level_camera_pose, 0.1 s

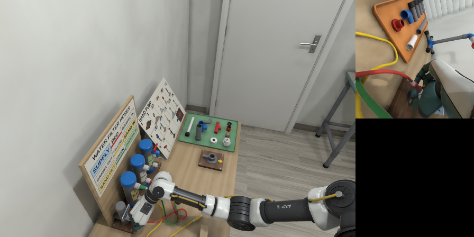R -181 949 410, -50 85 15, -29 0 -96, 2, tips 16 35 105, 18 59 109, 7 45 62, -10 43 56, -22 42 50. Base. Camera 1001, 0 67 74, 100 1 0
R455737352450585515471500404002t500500500i500500500m500500500r500500500l500500500 B500500500

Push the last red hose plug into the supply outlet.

R454737353450585515470500404008t499495501i499506500
